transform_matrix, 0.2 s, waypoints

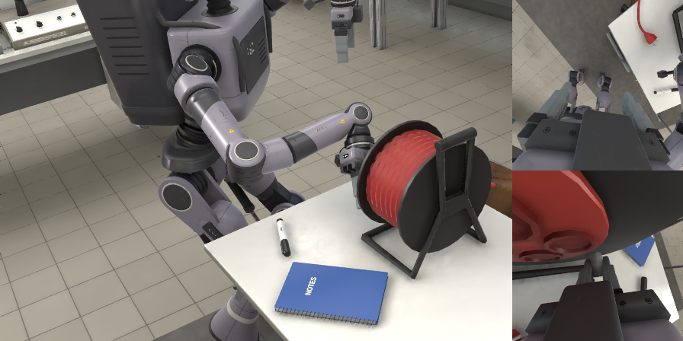R 501 -404 848, 19 -71 -68, -62 -62 48, 20. L 403 -28 1071, 0 0 -100, 0 -100 0, 94. Camera 696 -1616 1681, -30 81 -51, 95 28 -12
right matrix: 0.761 -0.620 0.192 0.501 -0.329 -0.624 -0.709 -0.404 0.559 0.476 -0.679 0.848; gripper: 0.020
left matrix: 1.000 0.001 -0.001 0.403 0.001 -1.000 0.000 -0.028 -0.001 0.000 -1.000 1.071; gripper: 0.094

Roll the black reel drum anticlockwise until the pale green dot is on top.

right matrix: 0.854 -0.514 0.079 0.485 -0.235 -0.518 -0.822 -0.419 0.463 0.684 -0.564 0.888; gripper: 0.015
left matrix: 1.000 0.000 0.000 0.403 0.000 -1.000 -0.001 -0.028 0.000 0.001 -1.000 1.072
